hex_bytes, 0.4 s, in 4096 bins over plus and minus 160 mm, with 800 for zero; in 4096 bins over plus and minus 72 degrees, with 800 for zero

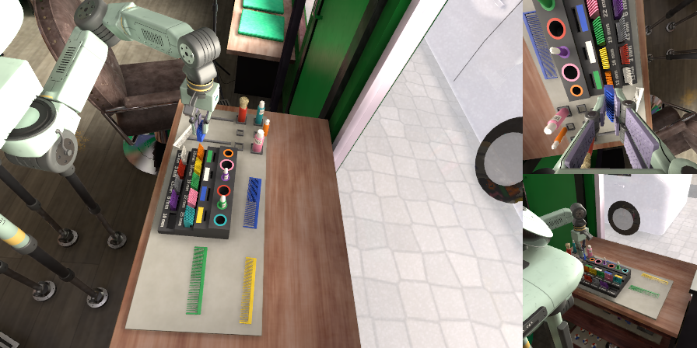R -75 620 577, 0 100 1, -97 0 23, 11. Base. Camera 798, 13 81 57, 99 -16 0

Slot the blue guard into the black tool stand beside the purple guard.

CDC8217EE7FF807779F01800800800
